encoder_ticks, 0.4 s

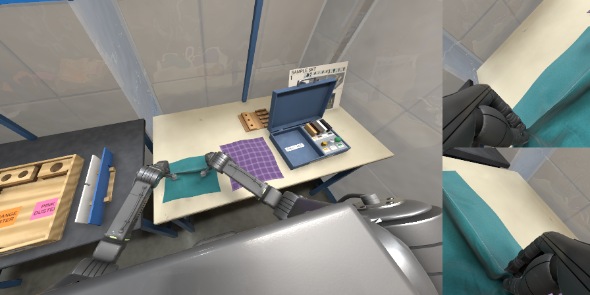R joints 13 13 -40 89 0 -58 31, 493 -54 854, 0 0 -100, 98 21 0, 0, tips 14 30 105, 20 42 105, 6 42 105, -8 34 51, -18 33 46. L joints 8 21 -29 97 6 -60 28, 494 155 870, 0 0 -100, -100 9 0, 0, tips 11 -31 106, 15 -42 105, 6 -41 106, -9 -36 47, -18 -35 43. Torso joints 882. Base. Head -15 55. Camera 124 -18 1542, 55 -14 -82, -25 -97 0
2200,2193,1598,3058,2047,1386,2403,0,14,30,105,20,42,105,6,42,105,-8,34,51,-18,33,46,2137,2291,1723,3150,2118,1370,2362,0,11,-31,106,15,-42,105,6,-41,106,-9,-36,47,-18,-35,43,882,0,0,2048,1882,2673

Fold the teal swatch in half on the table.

2197,2202,1602,3104,2055,1348,2398,0,14,51,96,17,32,101,5,33,100,-9,35,48,-18,34,44,2137,2291,1723,3149,2117,1370,2362,0,14,-55,96,16,-31,101,4,-31,100,-9,-36,47,-18,-34,44,882,0,0,2048,1883,2673
